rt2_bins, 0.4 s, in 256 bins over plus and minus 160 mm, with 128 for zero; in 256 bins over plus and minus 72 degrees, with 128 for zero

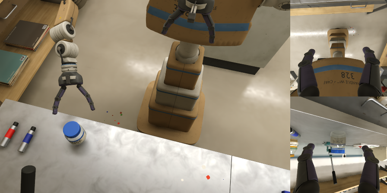R 499 -397 973, 79 31 -53, -37 93 0, 126, tips 0 -74 146, 0 74 147. L 283 -26 1262, 0 0 -100, 0 -100 0, 126, tips 0 75 146, 0 -74 147. Camera 793 -35 1731, -48 -12 -87, -25 97 1

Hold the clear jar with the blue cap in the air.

0 136 131 123 128 128 128 16 128 136 128 128 120 128 128 128 128 128 128 128 0 128 128 128 128 128 128
